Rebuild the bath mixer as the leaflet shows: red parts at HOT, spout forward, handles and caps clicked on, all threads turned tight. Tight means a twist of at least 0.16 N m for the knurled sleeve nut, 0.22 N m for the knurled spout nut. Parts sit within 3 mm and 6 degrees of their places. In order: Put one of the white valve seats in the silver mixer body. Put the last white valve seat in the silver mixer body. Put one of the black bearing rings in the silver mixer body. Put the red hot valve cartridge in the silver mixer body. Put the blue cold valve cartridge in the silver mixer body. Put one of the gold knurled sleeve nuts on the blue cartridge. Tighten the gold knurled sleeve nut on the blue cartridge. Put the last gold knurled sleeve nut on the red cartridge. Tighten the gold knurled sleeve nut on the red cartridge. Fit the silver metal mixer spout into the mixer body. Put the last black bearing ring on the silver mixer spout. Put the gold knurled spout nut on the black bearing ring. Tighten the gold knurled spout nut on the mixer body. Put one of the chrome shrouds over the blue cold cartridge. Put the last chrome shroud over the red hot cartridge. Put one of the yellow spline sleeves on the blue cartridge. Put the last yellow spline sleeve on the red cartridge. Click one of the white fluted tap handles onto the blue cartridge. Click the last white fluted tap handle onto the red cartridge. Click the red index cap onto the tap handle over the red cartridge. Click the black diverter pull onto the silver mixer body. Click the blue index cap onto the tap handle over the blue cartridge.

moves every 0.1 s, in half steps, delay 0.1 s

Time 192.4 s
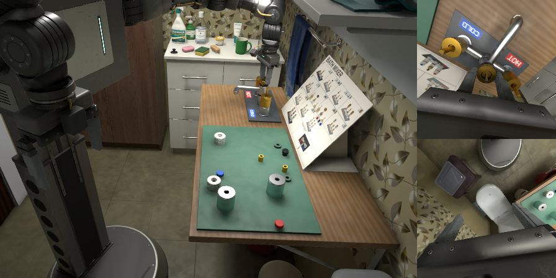C535 R444591355500600500545500590110e403495315 L568641561500600500476500597041e511554565

L500500500500616500500
L500500500500616500500
L500500500500616500500
L500500500500616500500
L500500500500616500500
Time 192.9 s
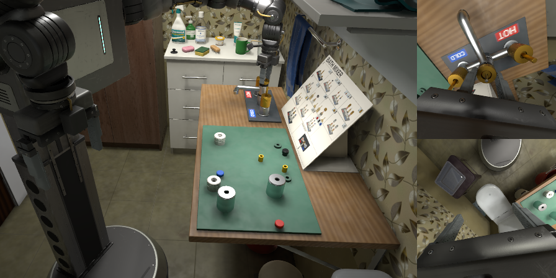C535 R444591355500600500545500590110e403495315 L568641561500600500568500573041e511552564

L500500500500616500500e502486496
L500500500500616500500
L500500500500614500500
L500500500500616500500
L500500500500616500500e500502500
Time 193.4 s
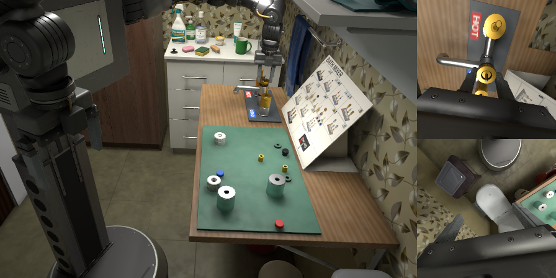C535 R444591355500600500545500590110e403495315 L568641561500600500599500483041e511549564

L500500500500616500500
L500500500500616500500
L500500500500616500500e500504504
L500500500500616500500
L500500500500616500500
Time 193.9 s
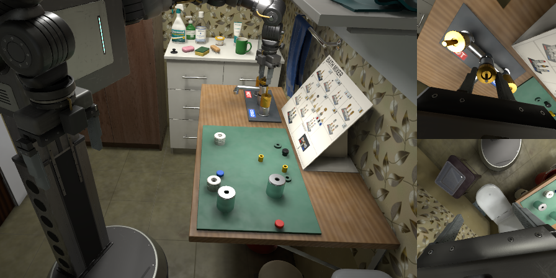C535 R444591355500600500545500590110e403495315 L568641561500600500540500408041e511549564

L500500500500616500500
L500500500500616500500
L500500500500616500500e499506502
L500500500500616500500
L500500500500616500500
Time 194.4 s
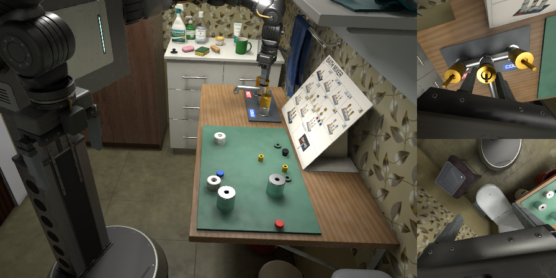C535 R444591355500600500545500590110e403495315 L568641561500600500445500417041e511549564

L500500500500616500500e500502500
L500500500500616500500
L500500500500592500510
L500500500500550500500
hold
